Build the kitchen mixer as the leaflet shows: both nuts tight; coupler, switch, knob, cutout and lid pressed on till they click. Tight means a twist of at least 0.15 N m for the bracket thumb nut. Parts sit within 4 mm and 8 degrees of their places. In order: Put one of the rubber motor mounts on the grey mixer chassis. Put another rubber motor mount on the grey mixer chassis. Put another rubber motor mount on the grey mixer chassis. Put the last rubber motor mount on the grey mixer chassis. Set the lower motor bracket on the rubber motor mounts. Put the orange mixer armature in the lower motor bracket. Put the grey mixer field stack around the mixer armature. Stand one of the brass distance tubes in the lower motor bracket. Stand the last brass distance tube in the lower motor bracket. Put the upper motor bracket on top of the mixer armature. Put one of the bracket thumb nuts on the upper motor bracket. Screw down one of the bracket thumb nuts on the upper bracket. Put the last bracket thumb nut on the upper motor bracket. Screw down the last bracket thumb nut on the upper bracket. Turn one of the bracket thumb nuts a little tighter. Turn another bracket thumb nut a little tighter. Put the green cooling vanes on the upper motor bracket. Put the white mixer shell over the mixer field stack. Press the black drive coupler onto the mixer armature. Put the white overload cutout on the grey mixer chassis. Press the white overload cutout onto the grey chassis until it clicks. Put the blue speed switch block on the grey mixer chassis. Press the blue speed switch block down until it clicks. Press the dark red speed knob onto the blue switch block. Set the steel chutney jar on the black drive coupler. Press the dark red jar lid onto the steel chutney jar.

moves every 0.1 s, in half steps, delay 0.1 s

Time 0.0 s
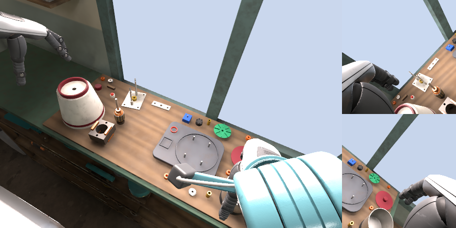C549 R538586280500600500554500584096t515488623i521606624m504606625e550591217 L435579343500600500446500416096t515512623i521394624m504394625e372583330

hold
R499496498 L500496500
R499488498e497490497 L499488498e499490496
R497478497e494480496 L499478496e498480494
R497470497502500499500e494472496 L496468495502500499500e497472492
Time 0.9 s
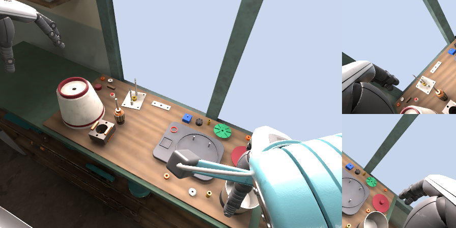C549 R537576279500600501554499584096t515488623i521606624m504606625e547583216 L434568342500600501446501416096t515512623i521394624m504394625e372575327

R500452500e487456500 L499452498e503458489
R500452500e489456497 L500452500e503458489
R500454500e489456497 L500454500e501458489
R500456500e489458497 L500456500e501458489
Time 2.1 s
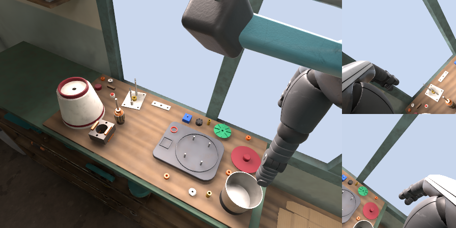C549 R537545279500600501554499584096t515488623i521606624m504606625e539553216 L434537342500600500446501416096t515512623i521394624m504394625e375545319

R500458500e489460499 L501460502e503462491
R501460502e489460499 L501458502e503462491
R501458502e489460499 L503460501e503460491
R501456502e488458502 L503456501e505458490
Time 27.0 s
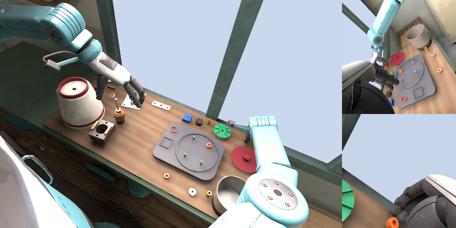C549 R589660354503600503560496580022t515528625i524565625m506563625e549588269 L474608346500600499401500515096t515512623i521394624m504394625e384574377

Rt501506500i500496501m500495500
Rt500507499i500496500m500495500
Rt500507499i500495500m500495500
Rt500503499i500494500m500500499
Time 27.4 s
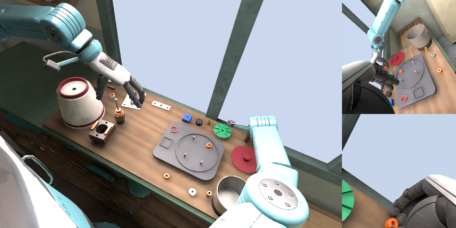C549 R589659354503600503560496580015t515530625i524561626m506558626e549588269 L474608346500600499401500515096t515512623i521394624m504394625e384574377

Ri500495500
Rt500505499i500499500m500497499
Rt501511497i499498498m500494498
Rt502517495i499496497m499491497
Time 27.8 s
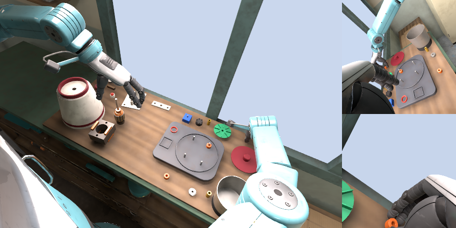C549 R589659355503600504560496580012t515530625i524557626m507557625e549588269 L474608346500600499401500515096t515512623i521394624m504394625e384574377

Rt502520494i499493497m499491496
R500494500
R500480500
R488462496500494500500i498492497e523468480
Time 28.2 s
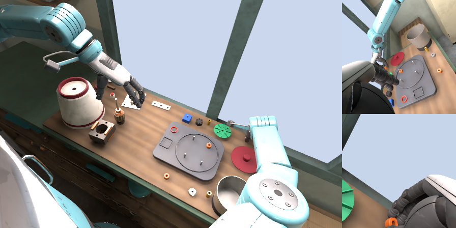C549 R589659354503600503560496580009t515533625i524558625m506556625e549588269 L474608346500600499401500515096t515512623i521394624m504394625e384574377

R462446487500486500500t501517494e538452456
R434446473500476500500e545452439
R412460464500466500500
R400476459499460503500
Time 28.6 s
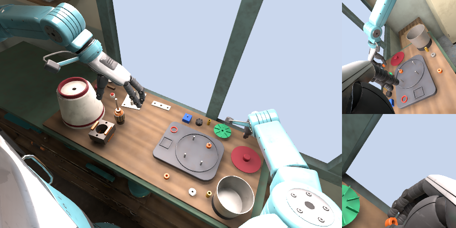C549 R582650352503600504552495585009t516533625i524558625m506556625e556580261 L474608346500600499401500515096t515512623i521394624m504394625e384573377

R393486458499456503500
R391490458499456503500
R393490458501456502500e515484461
R393490458500458500500
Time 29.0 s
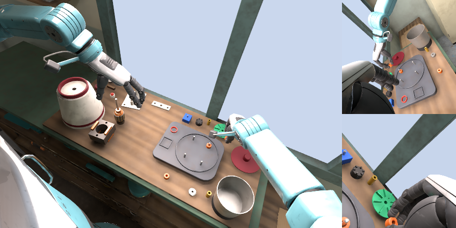C549 R561646343502600504525495597009t516533624i524558625m506556625e561577249 L474608347500600499401500515096t515512623i521394624m504394625e384573377

R393490458498458501500
R396492461499458503500
R403496463499460503500
R420506470498468501500t500517494
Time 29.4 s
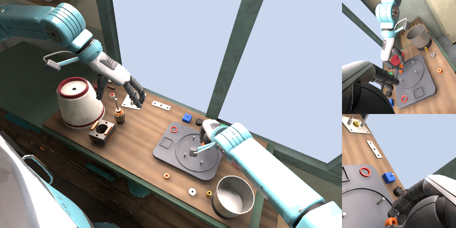C549 R539644335500600505495495600009t516533624i524558625m506556625e563575243 L474608346500600499401500515096t515512623i521394624m504394625e384574377

R442518479500476500500
R464520487501486502500
hold
R497502499498498501500
